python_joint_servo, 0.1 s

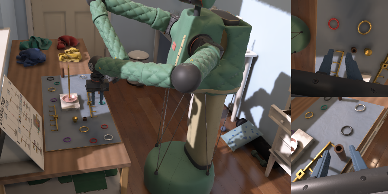R joints 110 11 -125 127 68 -101 -20, 601 -36 96, 54 -54 -64, -71 -71 0, 44. L joints 108 55 -114 118 94 -77 -33, 681 262 131, 0 0 -100, 100 -6 0, 28. Torso joints 617. Base. Camera 933 1677 973, -30 -82 -49, -95 30 8
right.servo_j([1.912, 0.198, -2.178, 2.214, 1.194, -1.766, -0.351])
right.gripper.move(0.044)
left.servo_j([1.876, 0.956, -1.985, 2.057, 1.647, -1.343, -0.577])
left.gripper.move(0.028)
torso.move(0.617)
base.move(0.000, 0.000, 0.000)

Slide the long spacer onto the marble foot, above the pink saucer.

right.servo_j([1.893, 0.211, -2.208, 2.199, 1.154, -1.747, -0.358])
